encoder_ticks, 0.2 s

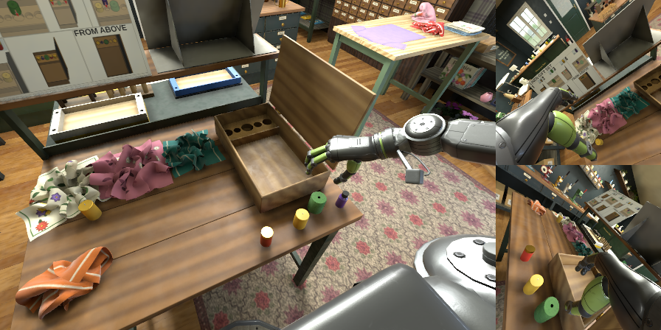R joints 56 105 -80 116 147 -33 -79, 350 -359 158, 19 20 -96, 63 72 27, 62, tips 15 8 124, 24 85 125, 6 85 125, -10 40 66, -21 39 60. L joints 127 10 -81 55 85 -98 44, 553 64 557, 0 0 -100, -100 0 0, 96, tips 15 12 123, 21 -106 124, 4 -106 125, -13 -107 122, -28 -104 102. Torso joints 436. Base. Head -25 48. Camera 95 -21 607, 60 -29 -74, -42 -91 1
2685,3238,1138,3366,3717,1673,1154,62,15,8,124,24,85,125,6,85,125,-10,40,66,-21,39,60,3497,2161,1124,2670,3011,937,2551,96,15,12,123,21,-106,124,4,-106,125,-13,-107,122,-28,-104,102,436,0,0,2048,1764,2595

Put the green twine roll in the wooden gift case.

2693,3215,1074,3340,3757,1692,1070,62,15,8,124,23,86,125,6,86,125,-10,40,66,-20,39,60,3497,2162,1124,2671,3011,937,2551,96,15,12,123,21,-106,124,4,-106,125,-13,-107,122,-28,-104,102,436,0,0,2048,1766,2594
